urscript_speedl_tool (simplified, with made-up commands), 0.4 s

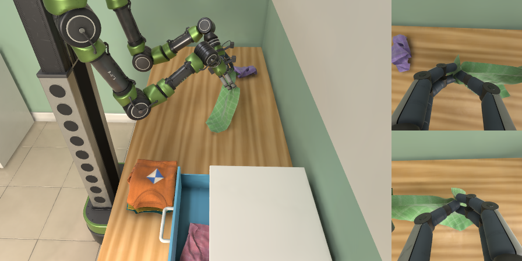R 155 773 1145, 54 84 -7, -1 -8 -100, 0, tips 0 -3 141, 12 7 145, -12 2 143. L 159 775 1287, 54 84 4, -5 8 -100, 0, tips 0 5 142, 12 -8 145, -12 -6 144. Base. Camera 1765, -1 67 74, 100 1 0

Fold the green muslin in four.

right: speedl(in_tool([0.064, 0.087, -0.091, -0.04, 0.31, -0.13]), a=5)
right: rq_move(255)
right: set_thumb([0.000, 0.000, 0.000])
right: set_index([0.000, 0.000, 0.000])
right: set_middle([0.000, 0.000, 0.000])
left: speedl(in_tool([0.074, 0.066, -0.101, 0.03, 0.32, 0.13]), a=5)
left: rq_move(255)
left: set_thumb([0.000, 0.000, 0.000])
left: set_index([0.000, 0.000, 0.000])
left: set_middle([0.000, 0.000, 0.000])
set_base([0.000, 0.000, 0.000])
